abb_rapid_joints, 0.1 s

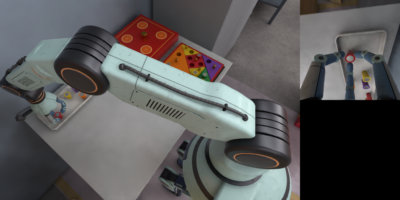R joints -21 60 60 -3 53 58, 592 236 817, 0 1 -100, 81 -59 0, 30, tips 0 -24 146, 20 12 146, -20 11 146. Torso joints 285. Base. Camera 84 231 1514, 30 -37 -88, -79 -61 -1
MoveAbsJ [-20.8,59.7,60.5,-2.9,52.8,58.2], vmax, fine, tool0;
g_MoveTo 30.5;
Set_thumb [0.0,-23.5,146.1];
Set_index [20.0,11.5,146.1];
Set_middle [-20.1,11.4,145.8];
Set_torso [285.4];
Set_base [0.0,0.0,0.0];

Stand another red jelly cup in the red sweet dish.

MoveAbsJ [-20.8,60.0,60.4,-2.9,52.5,58.2], vmax, fine, tool0;
g_MoveTo 27.1;
Set_thumb [0.0,-22.5,146.1];
Set_index [19.0,11.5,146.1];
Set_middle [-19.1,11.4,145.8];
Set_base [0.0,-0.1,0.0];
